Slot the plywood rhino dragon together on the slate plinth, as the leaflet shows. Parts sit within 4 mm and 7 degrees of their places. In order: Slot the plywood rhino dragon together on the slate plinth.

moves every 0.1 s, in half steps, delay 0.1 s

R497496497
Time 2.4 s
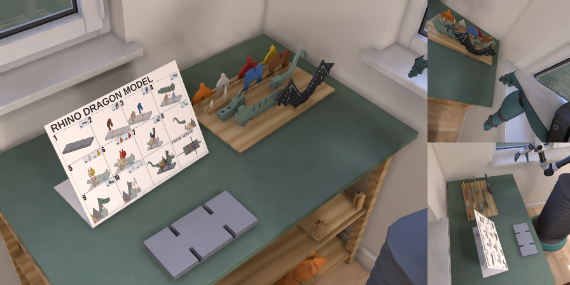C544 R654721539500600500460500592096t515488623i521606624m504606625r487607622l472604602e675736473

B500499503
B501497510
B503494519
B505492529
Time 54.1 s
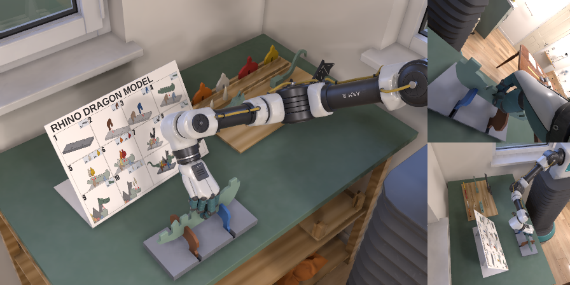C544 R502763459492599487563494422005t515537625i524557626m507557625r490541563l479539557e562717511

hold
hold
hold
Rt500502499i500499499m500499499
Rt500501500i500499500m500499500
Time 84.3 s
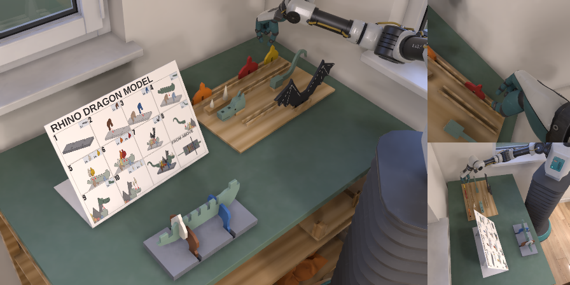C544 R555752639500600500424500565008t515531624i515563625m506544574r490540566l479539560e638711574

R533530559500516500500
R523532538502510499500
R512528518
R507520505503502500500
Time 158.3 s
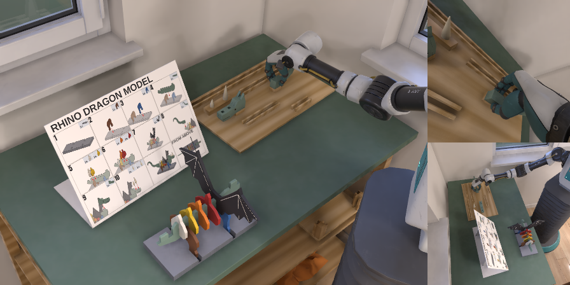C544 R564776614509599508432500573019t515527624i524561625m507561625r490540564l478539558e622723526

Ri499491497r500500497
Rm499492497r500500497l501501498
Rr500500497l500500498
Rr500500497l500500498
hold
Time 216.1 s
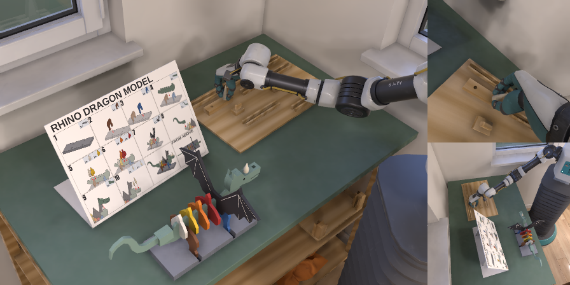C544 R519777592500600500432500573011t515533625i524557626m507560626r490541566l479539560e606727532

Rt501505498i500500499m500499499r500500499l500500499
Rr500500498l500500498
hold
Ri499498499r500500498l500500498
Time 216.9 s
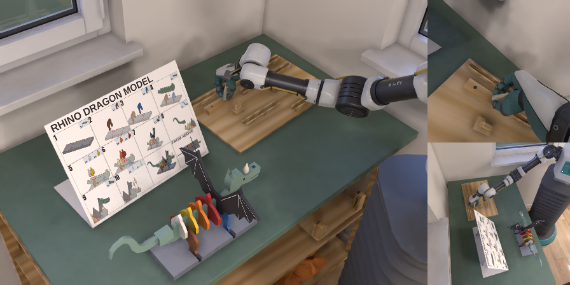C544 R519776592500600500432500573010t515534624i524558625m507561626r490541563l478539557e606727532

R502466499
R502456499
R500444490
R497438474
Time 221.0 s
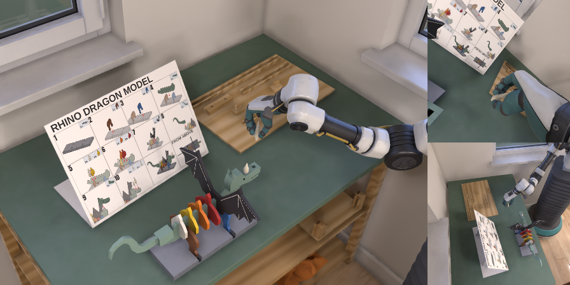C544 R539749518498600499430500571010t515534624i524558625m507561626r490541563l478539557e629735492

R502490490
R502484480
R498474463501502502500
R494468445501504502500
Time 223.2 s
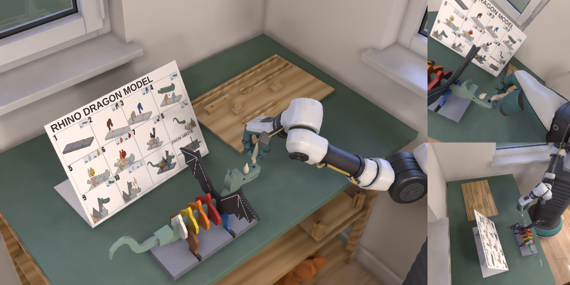C544 R535739487495600501436497576010t515534624i524558625m507561626r490541563l478539557e622732462

R502510496
R503508497502500499500
hold
hold
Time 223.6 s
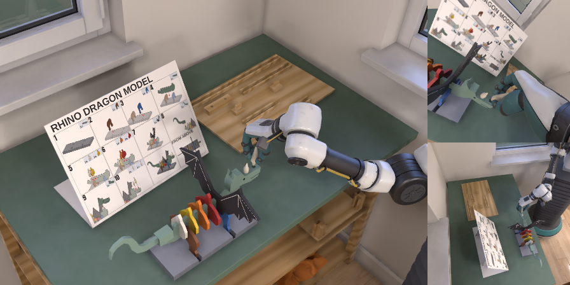C544 R535741486496600502436496576010t515534624i524558625m507561626r490541563l478539557e623732462

hold
R503498497
R503500497
R503504497
R503506497
R503508497
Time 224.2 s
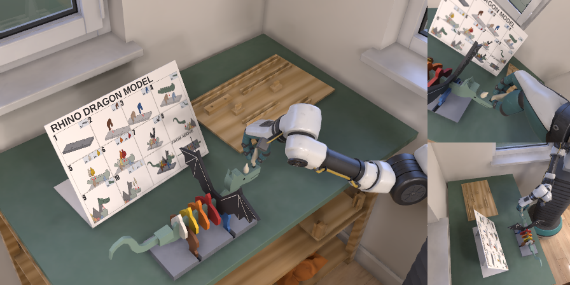C544 R535742486496600502436496576010t515534624i524558625m507561626r490541563l478539557e623733462

R502508499
R502506499
R502504499
hold
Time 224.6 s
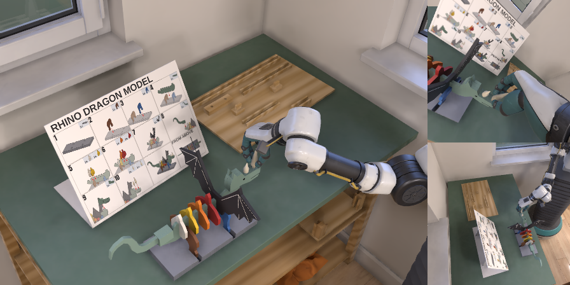C544 R535744486496600502436496576010t515534624i524558625m507561626r490541563l478539557e624733462

hold
hold
R502500496
R502502496
R502504496
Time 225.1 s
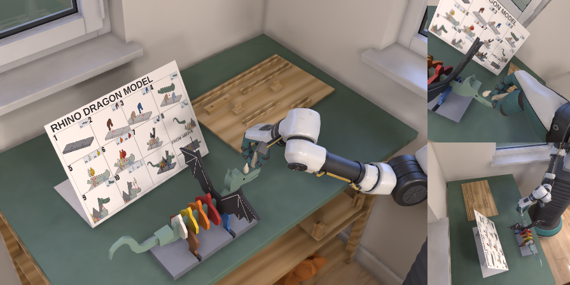C544 R535745486496600502436496576010t515534624i524558625m507561626r490541563l478539557e624733462

R502502496
hold
R502498499
hold
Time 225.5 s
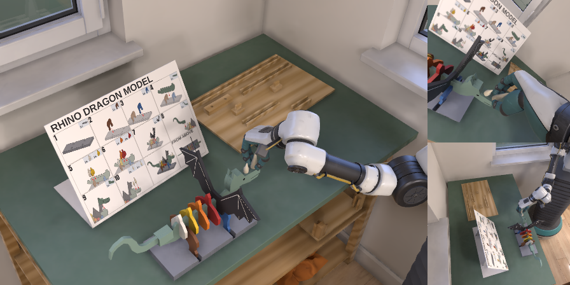C544 R535746486496600502436496576010t515534624i524558625m507561626r490541563l478539557e625734461

hold
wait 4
R502498499
hold
hold
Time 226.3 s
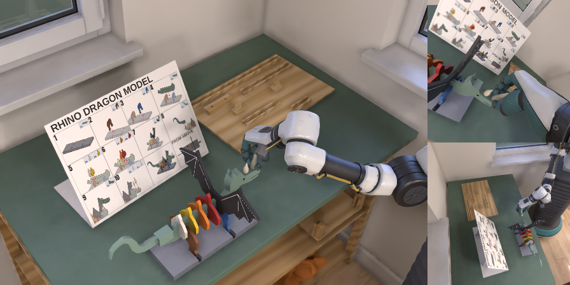C544 R535746486496600502436496576010t515534624i524558625m507561626r490541563l478539557e625734462

R503498497
hold
Rt500502500i500499500m500499499
Rt500499500i500499500m500499500
Rt500498500i500502500m500502500
Rt500496500i500505500m500505500
Rt500496500i500505500m500505500
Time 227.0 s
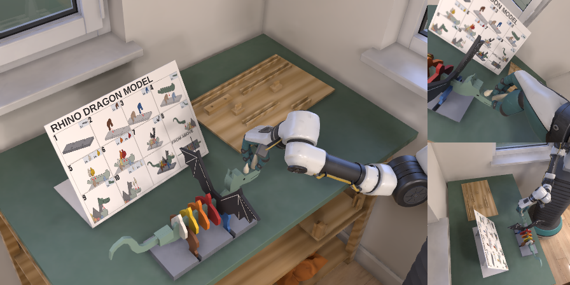C544 R535746486496600502436496576012t515532624i524558625m507561626r490541563l478539557e625734462

Ri500504500r500500501l500500501
Ri500503500m500501500r500500502l500500502
hold
R502492499r500500502
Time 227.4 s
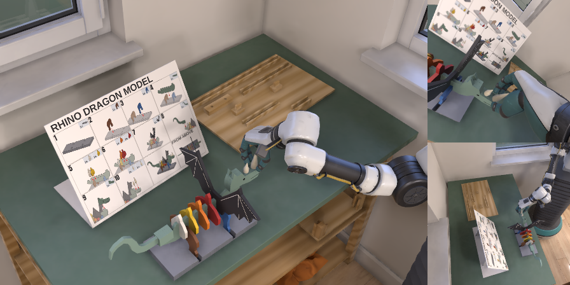C544 R535746486496600502436496576022t515529624i524565625m507566625r491540564l478539559e625734462

R502486499l501500501
R502472499
R503458497
R503448497
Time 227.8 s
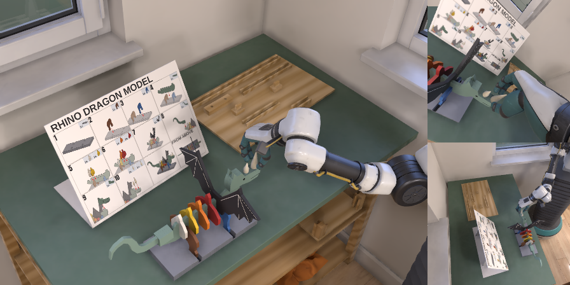C544 R535743486496600502436496576022t515528624i524565625m507566625r491540566l479539559e624733461

R503444497
R507442512m500499500
R518444537
R528452562
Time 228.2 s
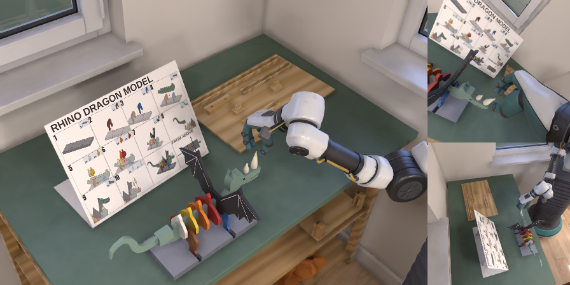C544 R536732488496600502436496576022t515528624i524565625m507565625r491540566l479539559e620729462

R534468579
R535482577
R529490564
R523492543
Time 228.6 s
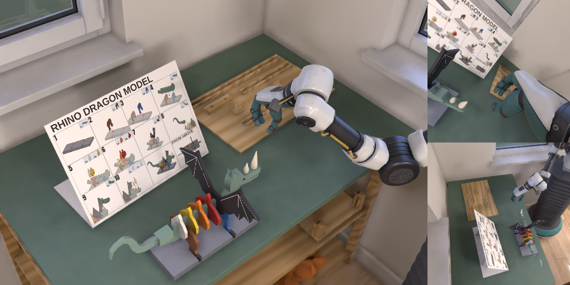C544 R542727505496600502436496576022t515528624i524565625m507565625r491540566l479539559e621731478

R514494527
R509494514
hold
hold
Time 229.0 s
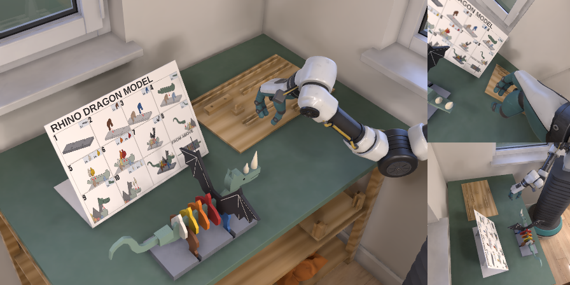C544 R544726509496600502435496576022t515528624i524565625m507565625r491540566l479539559e622731482

hold
hold
hold
hold
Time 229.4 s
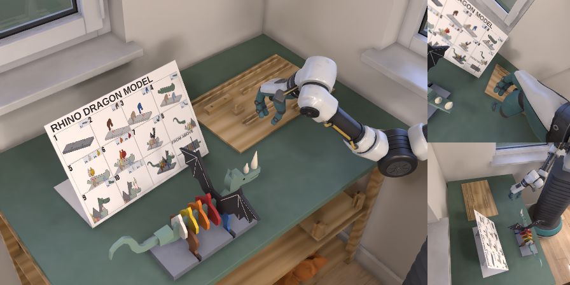C544 R544726509496600502436496576022t515528624i524565625m507565625r491540566l479539559e622731482

hold
hold
hold
hold
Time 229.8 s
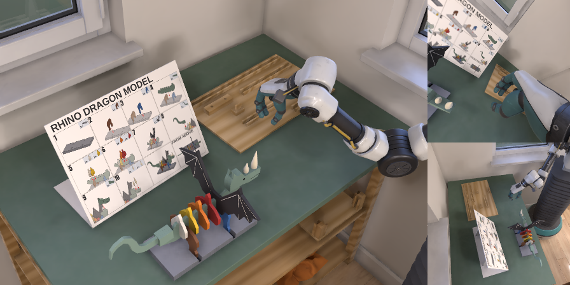C544 R544727509496600502436496576022t515528624i524565625m507565625r491540566l479539559e622731482

done
